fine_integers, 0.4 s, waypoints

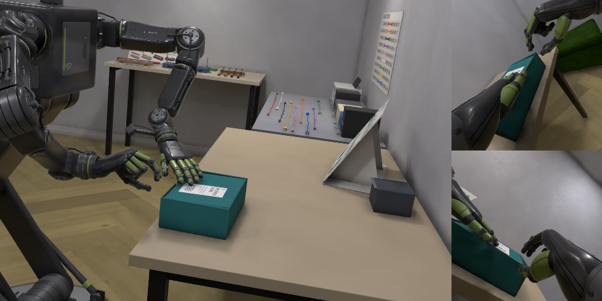R 409 -192 861, 84 10 -54, 54 4 84, 22, tips 15 28 124, 23 65 126, 7 66 126, -10 41 66, -21 39 59. L 422 -40 796, 18 -23 -96, -61 74 -29, 29, tips 56 -104 74, 27 -143 97, 4 -152 102, -18 -145 98, -40 -123 85. Base. Camera 794 -1383 1293, -16 95 -26, 97 20 11
40909,-19227,86107,15605,17062,9551,2233,1506,2811,12410,2348,6534,12551,655,6554,12556,-1013,4060,6622,-2098,3885,5926,42193,-3959,79554,-10172,28363,-4247,2887,5587,-10388,7436,2687,-14317,9696,405,-15233,10244,-1799,-14484,9760,-4017,-12264,8502,0,0,0

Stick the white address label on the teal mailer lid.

40900,-19207,86111,15607,17065,9550,2225,1501,2782,12437,2363,6603,12532,657,6557,12553,-1018,4071,6612,-2083,3875,5948,42962,-238,84050,-10101,28547,-4003,2689,5600,-10412,7454,2661,-14246,9782,487,-15198,10368,-1771,-14519,9707,-4025,-12273,8490,9,-5,-2
